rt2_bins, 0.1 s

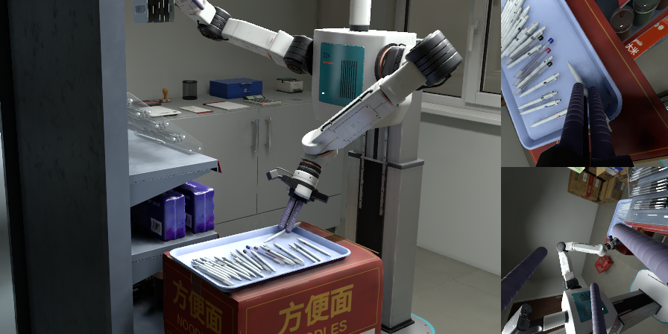R 567 -227 1418, 17 91 -37, 85 -32 -41, 116. L 562 230 821, 54 4 -84, -35 -90 -27, 11. Camera 1714 1500 1436, -61 -75 -25, -78 63 2

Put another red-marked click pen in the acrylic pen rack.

0 128 128 128 128 128 128 0 128 128 126 128 128 128 220
